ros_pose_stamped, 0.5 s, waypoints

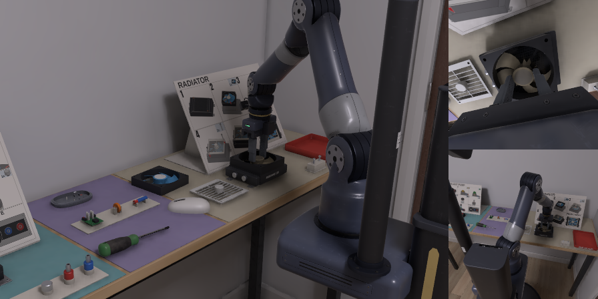R 461 -205 67, 0 0 -100, -6 -100 0, 41. Base. Camera -452 1210 692, 56 -76 -34, -80 -60 3
pose: {position: {x: 0.4610, y: -0.2052, z: 0.0666}, orientation: {x: -0.999, y: 0.032, z: 0.000, w: 0.002}}
gripper: {position: 0.0406}
base: {forward: 0.0000, left: 0.0000, turn_left: 0.000}

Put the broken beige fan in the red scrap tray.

pose: {position: {x: 0.4614, y: -0.2055, z: 0.0846}, orientation: {x: -0.999, y: 0.032, z: 0.001, w: 0.002}}
gripper: {position: 0.0311}
base: {forward: -0.0001, left: 0.0002, turn_left: 0.000}
